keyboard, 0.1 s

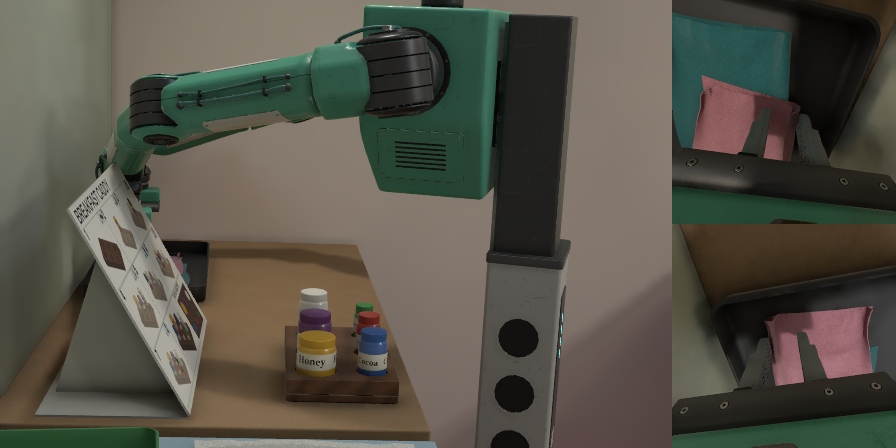R -422 505 2275, 1 100 0, 99 -1 11, 30. L -401 506 2038, -1 100 1, -99 0 -11, 30. Base. Camera 547, 1 19 98, 100 -4 0

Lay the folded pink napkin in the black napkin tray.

L> r1
